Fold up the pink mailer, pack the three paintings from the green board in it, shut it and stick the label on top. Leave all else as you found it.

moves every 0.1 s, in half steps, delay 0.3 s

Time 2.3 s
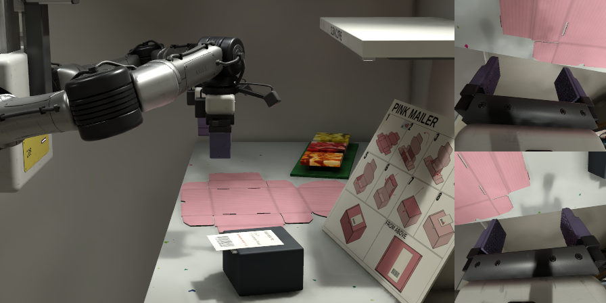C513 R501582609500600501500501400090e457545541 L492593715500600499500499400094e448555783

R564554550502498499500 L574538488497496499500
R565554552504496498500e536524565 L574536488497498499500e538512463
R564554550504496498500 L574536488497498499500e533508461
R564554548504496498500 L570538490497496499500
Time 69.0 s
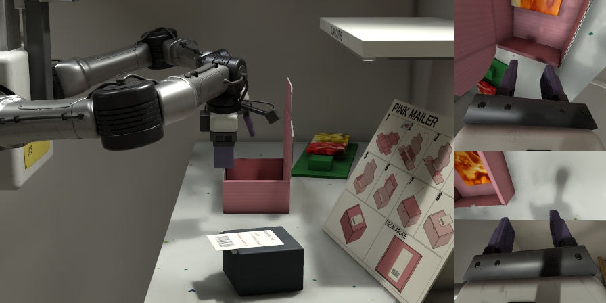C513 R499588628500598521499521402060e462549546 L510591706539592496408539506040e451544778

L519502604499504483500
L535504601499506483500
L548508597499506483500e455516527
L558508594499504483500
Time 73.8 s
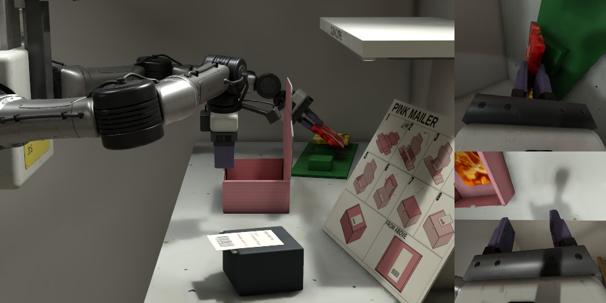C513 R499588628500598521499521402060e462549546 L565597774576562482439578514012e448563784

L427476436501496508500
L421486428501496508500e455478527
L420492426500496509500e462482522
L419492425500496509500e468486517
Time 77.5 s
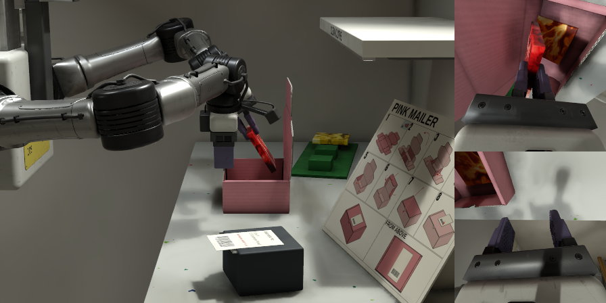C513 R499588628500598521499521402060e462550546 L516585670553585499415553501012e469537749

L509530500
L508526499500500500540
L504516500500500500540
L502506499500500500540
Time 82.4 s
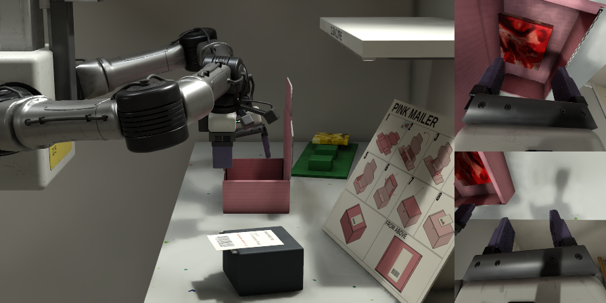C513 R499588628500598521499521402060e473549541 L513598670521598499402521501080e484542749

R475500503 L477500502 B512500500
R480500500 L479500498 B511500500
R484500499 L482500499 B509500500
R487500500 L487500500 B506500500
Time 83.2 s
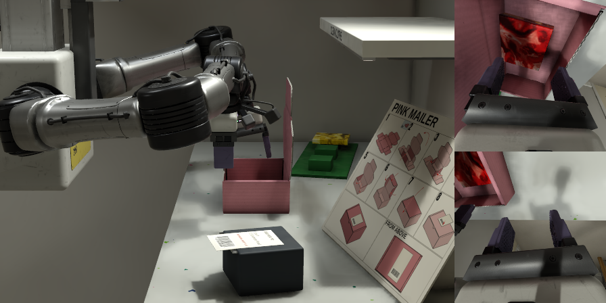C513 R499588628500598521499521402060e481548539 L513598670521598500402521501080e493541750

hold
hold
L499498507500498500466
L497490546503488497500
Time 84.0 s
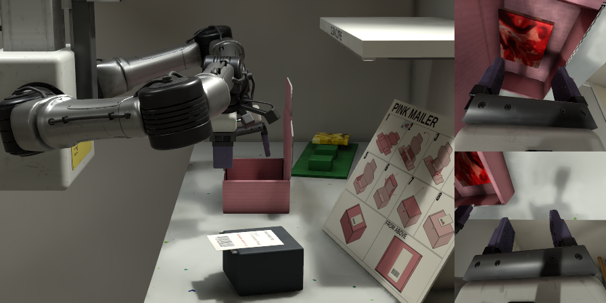C513 R499588628500598521499521402060e481548539 L513597674521598501402521498080e492541754

L491482610509472491500
L492486613509472491500
L494492613509472491500
L503496608508474490500
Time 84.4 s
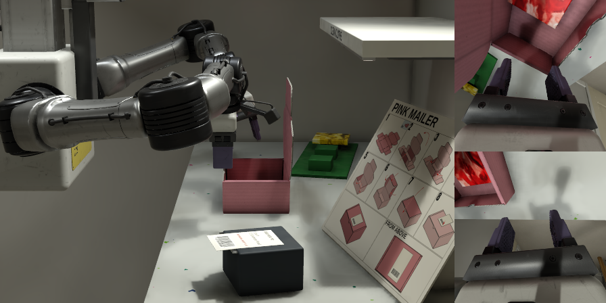C513 R499588628500598521499521402060e481548539 L510593698528595511406530481054e479538771

L516498603508474490500
L539500594508472490500e459514532
L559502585508472490500e477504517
L576502575507474490500e497506503
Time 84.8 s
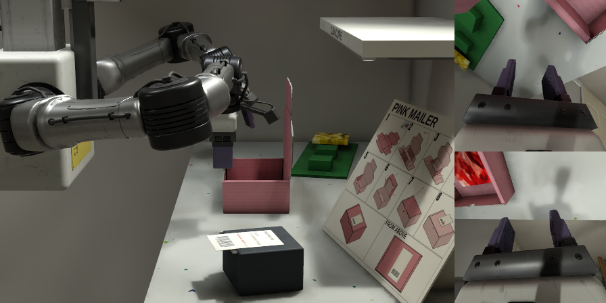C513 R499588628500598521499521402060e481548539 L510590724531592524416539463046e462543789

L585502571508474490500e514506492
L589502569509472491500
L590502567508472490500
L590500567508474490500
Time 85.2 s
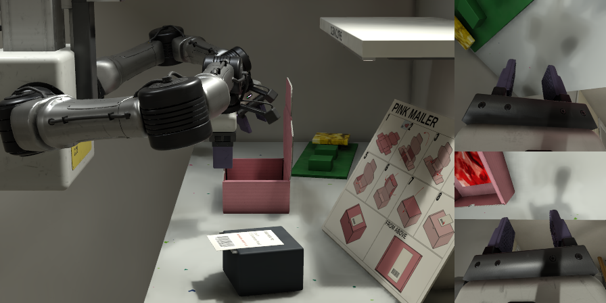C513 R499588628500598521499521402060e481548539 L523591742531588535428546449046e460544790

L591502569508474490500
L591502569508474490500e541500468
L590502567508474490500e544498462
L590502567508474488500
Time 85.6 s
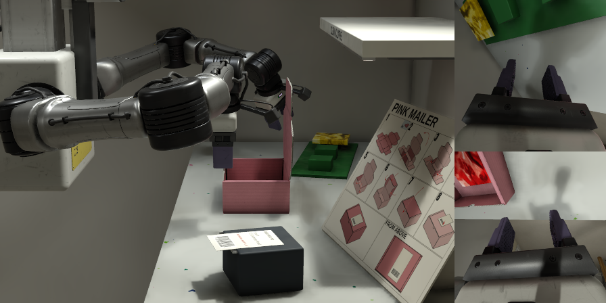C513 R499588628500598521499521402060e481548539 L539591755529584545441553440046e464545788

L587504566509474487500
L583510566510474489500
L574520565508474490500
L552546562508474488500
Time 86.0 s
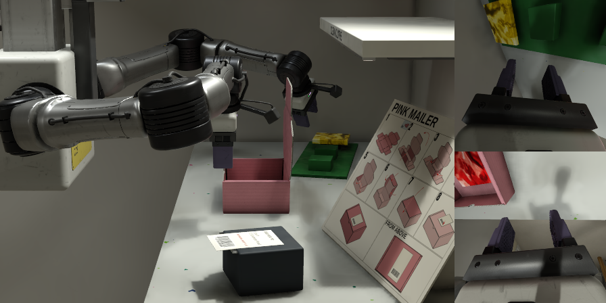C513 R499588628500598521499521402060e481548539 L558592771525579556458560433046e474546780

L530564557508476490500
L513550534506484493500
L506520508
hold
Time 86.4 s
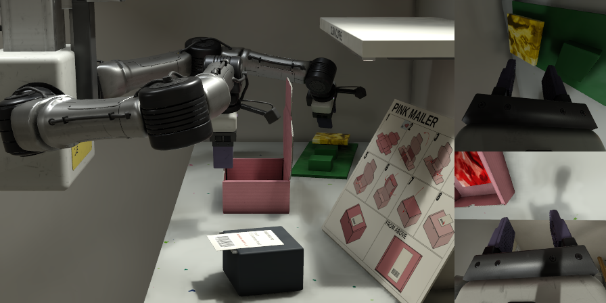C513 R499588628500598521499521402060e481548539 L573597785519574565477567430046e484552769

hold
hold
hold
L504520514
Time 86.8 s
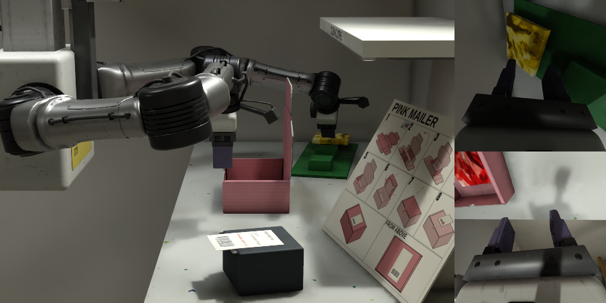C513 R499588628500598521499521402060e481548539 L575603790516572568484570430046e487556766

L508538527e507520490
L507548534e508524488
L509544533
L509532535
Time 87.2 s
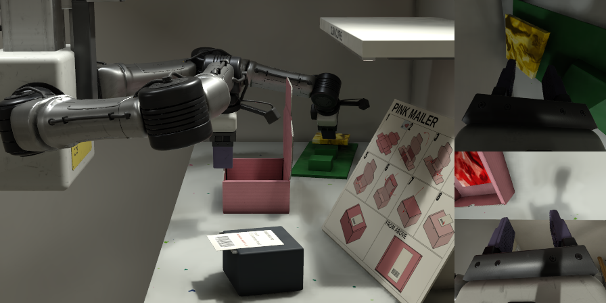C513 R499588628500598521499521402060e481548539 L575607793516572568483570430046e488559765

L509518533
L504508523
hold
hold
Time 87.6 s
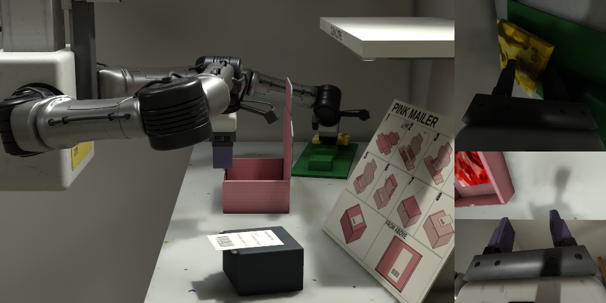C513 R499588628500598521499521402060e481548539 L577614800516572568483569430046e490564762

L500500500500500500463
hold
hold
hold
hold
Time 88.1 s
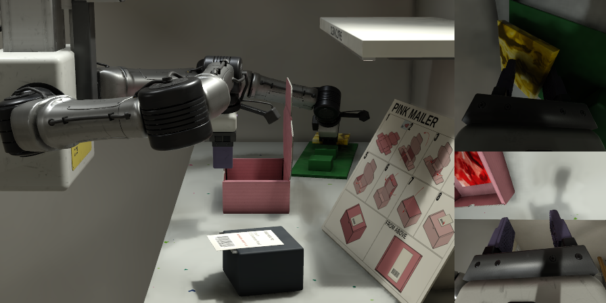C513 R499588628500598521499521402060e481548539 L577614801516572568483569430046e490565762

hold
L499504503
L499488507
L501464511496502502500
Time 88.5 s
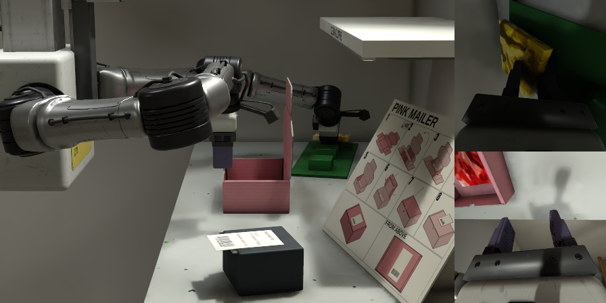C513 R499588628500598521499521402060e481548539 L578613801516571568484570431026e490564762

L500434504495504502500
L497412493495508502500
L488404475495516502500
L481412463495522502500e457434550
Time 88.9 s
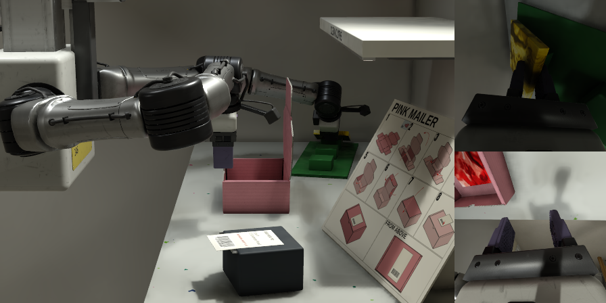C513 R499588628500598521499521402060e481548539 L578609802517571569484571431018e490562762

L463436453497524503500e445444558
L446460439497524503496e439462563
L430482429497526503500e432474564
L423490423497526503500
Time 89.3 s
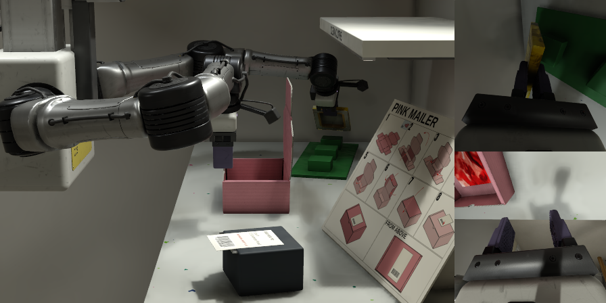C513 R499588628500598521499521402060e481548539 L575588796524573564473568432012e481548773

L420494422496526506500
L422492421496524506500
L422494421497524503500
L420496420497526503500
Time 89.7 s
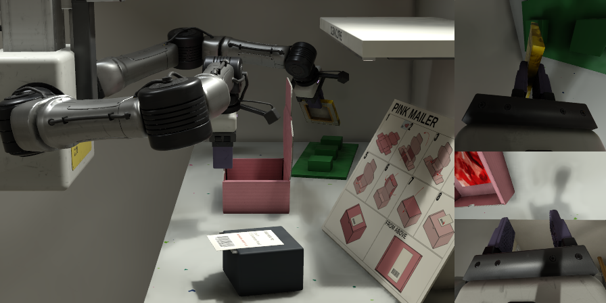C513 R499588628500598521499521402060e481548539 L562584783533574558461567437012e470544783

L420494420495526504500e461494525
L420494422495526504500
L422494421498524505500
L422494421498524505500
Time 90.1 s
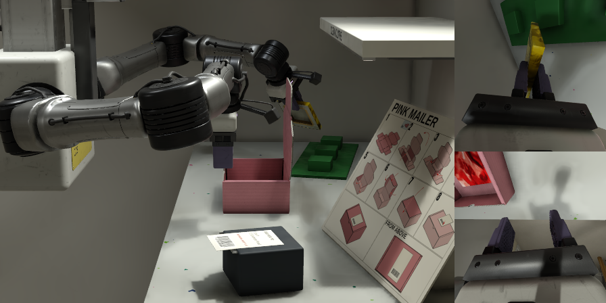C513 R499588628500598521499521402060e481548539 L546583766541576550448565444012e460544790

L421494419497526503500
L421494419497526503500
L427496417496524506500e504482494
L438494412495526504500e515474484
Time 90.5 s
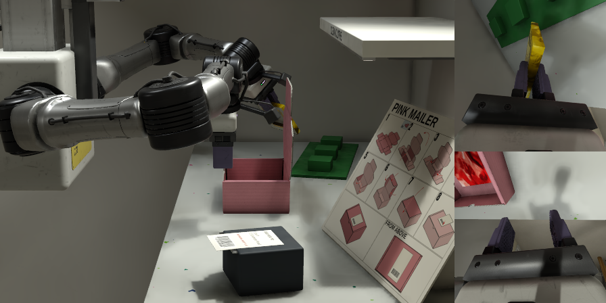C513 R499588628500598521499521402060e481548539 L529581749547579540437562453012e455543793

L454496404497526503500e537470470
L472498396497526503500e554466455
L489498389498526505500
L498498384497526503500
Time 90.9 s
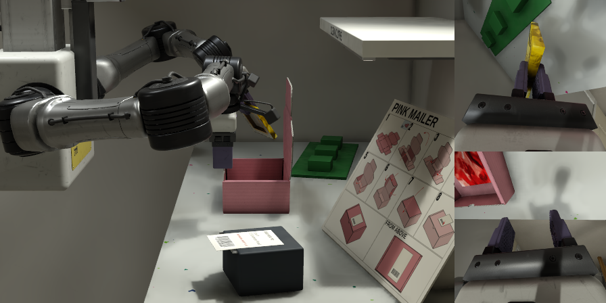C513 R499588628500598521499521402060e481548539 L512580729552581528427559467012e457538791

L505500386495524504500
L508502387495526504500e566476419
L511500385497526503500
L514500386497526503500
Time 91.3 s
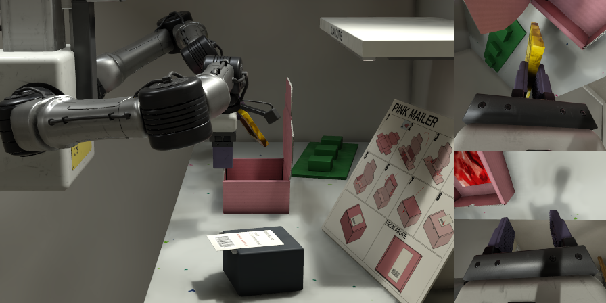C513 R499588628500598521499521402060e481548539 L510579706554582517420557480012e472532776

L515502388497526503500
L514500397496524502500e543494421
L510500434496514502500e524494452
hold
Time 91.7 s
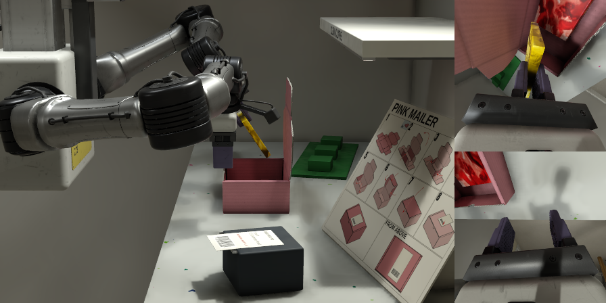C513 R499588628500598521499521402060e481548539 L512579681553584505416554495012e485528758

hold
hold
hold
hold
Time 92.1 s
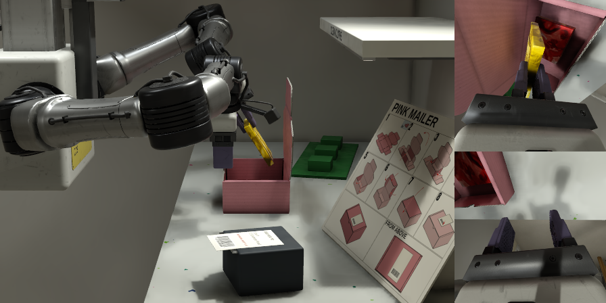C513 R499588628500598521499521402060e481548539 L514579670553585499415553501012e488528751

L511520499
L520542500
L523552498
L522550499
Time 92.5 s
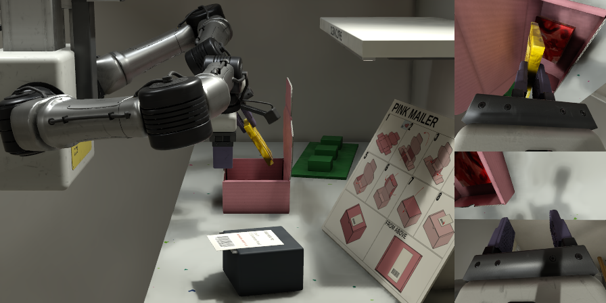C513 R499588628500598521499521402060e481548539 L514580670553585499415553501012e489529751

L518542501
L512534501
L509528500
L509526500500500500540
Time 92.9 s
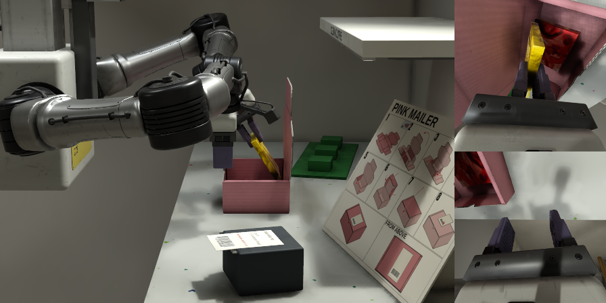C513 R499588628500598521499521402060e481548539 L518589670553585499415553501012e491534750

L506516499500500500540
L502506499500500500540
L500500500500500500540
L498500501500500500540
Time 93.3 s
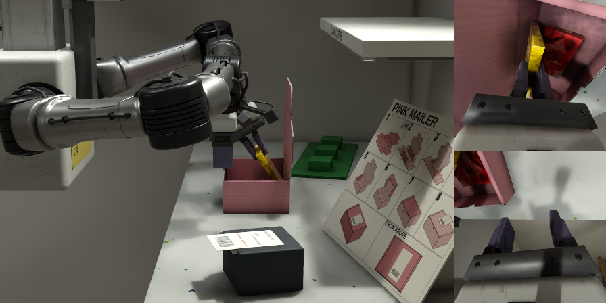C513 R499588628500598521499521402060e481548539 L521596670553585499415553501012e493539750

L500500500500500500540
L500500500500500500540
L500500500500500500540
L500500500500500500532
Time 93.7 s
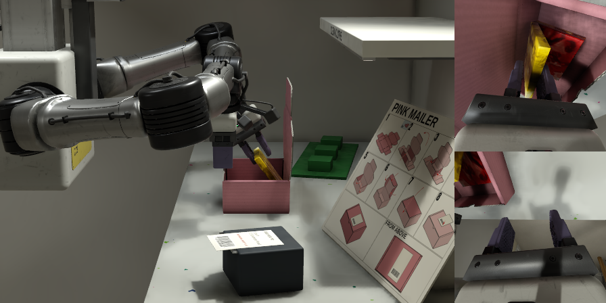C513 R499588628500598521499521402060e481548539 L521597670553585499415553501029e493539750

hold
hold
hold
hold
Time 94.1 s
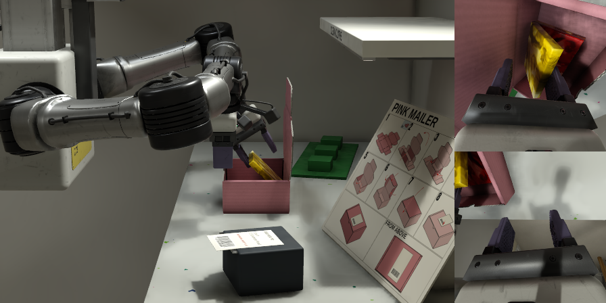C513 R499588628500598521499521402060e481548539 L521597670553585499415553501060e493539750

hold
L500502500501500502500
L496518500501500513500
L491536500501500526500
L489546501499500531500e505520498
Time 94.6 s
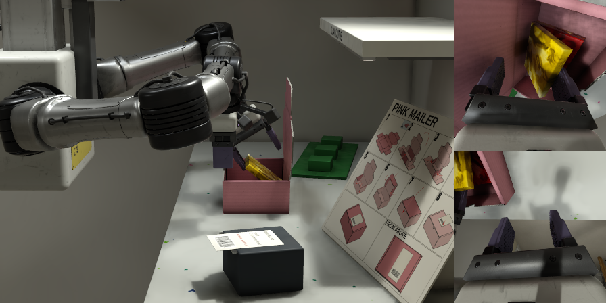C513 R499588628500598521499521402060e481548539 L521597670553585499415553501079e493539750

L487550501499500531500
L485548500501500530500
L487542500502500528500
L493524499499500518500
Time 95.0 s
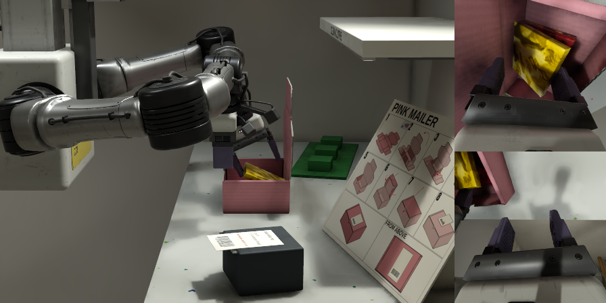C513 R499588628500598521499521402060e481548539 L519603670539592499408539501080e494542749

hold
hold
hold
L494474501
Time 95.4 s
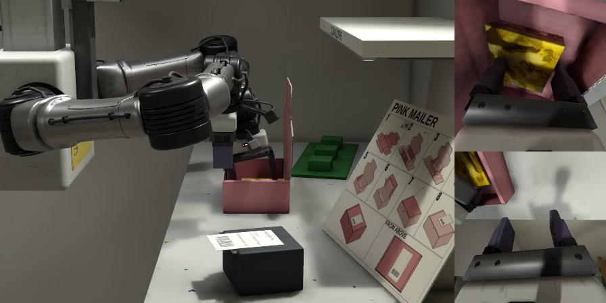C513 R499588628500598521499521402060e481548539 L517612670521598499402521501079e495548749

L487448501
L487434501
L487440501
L491462500
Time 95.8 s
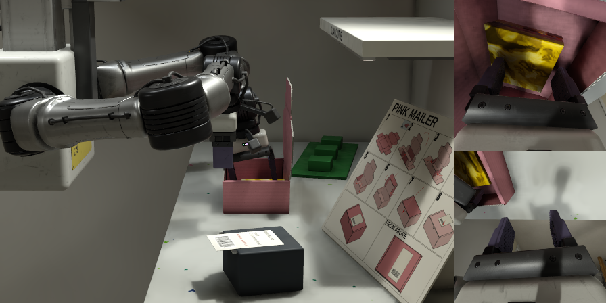C513 R499588628500598521499521402060e481548539 L516608670521598499402521501079e495545750

L497488499
hold
hold
hold
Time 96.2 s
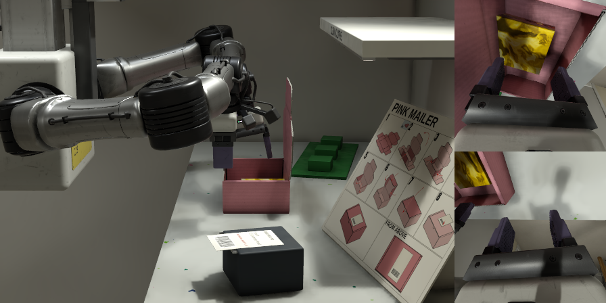C513 R499588628500598521499521402060e481548539 L514598670521598499402521501079e493541750

R503500501 L503500501 B499500499
R508500503 L506500504 B497500498
R511500506500498500500 L510500507 B495500497
R514500507 L512500508500498500500 B492500496
R521500508500498500500 L517500508 B490500495
R524500509500498500500 L520502511500498500500e497496503 B489500493
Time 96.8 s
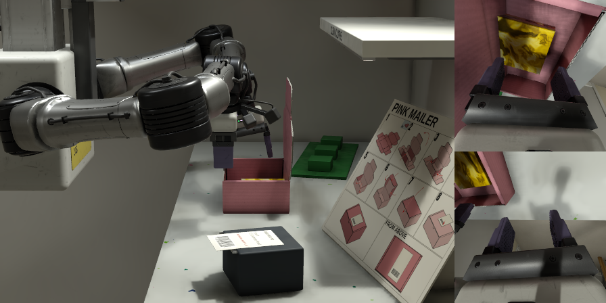C513 R499588628500598521499521402060e481548539 L514598670521598499402521502079e493541750

R526500510500496500500 L523502512500496500500 B488500492
R530500513 L526498514 B486500492
R533500514500496500500 L527500516500496500500 B485500491
R533500514 L527500516502496499500 B484500491
